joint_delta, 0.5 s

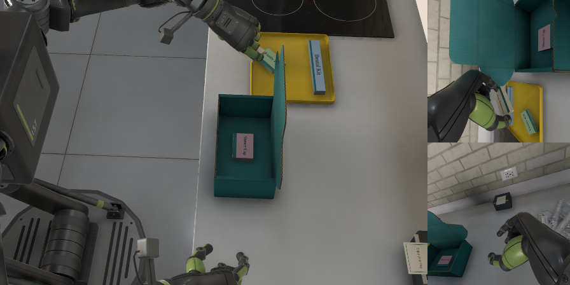R joints 38 64 -1 98 94 -71 47, 509 -340 193, 17 80 -57, 98 -21 0, 24, tips 15 20 124, 15 74 126, 6 43 74, -10 40 66, -21 39 60. L joints 75 35 -46 110 46 -97 -4, 548 179 160, 40 43 -81, -73 69 1, 37, tips 15 -11 124, 15 -80 125, 6 -45 62, -10 -42 56, -22 -42 51. Torso joints 332. Base. Camera 506 -711 1023, -2 58 -81, 100 5 0

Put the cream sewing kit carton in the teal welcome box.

R502501498501500500502501t500500500i500500500m500500500r500500499l500500500 L637321259399430333882485t500489499i501510499m500500500r500501501l500500500 B500500500
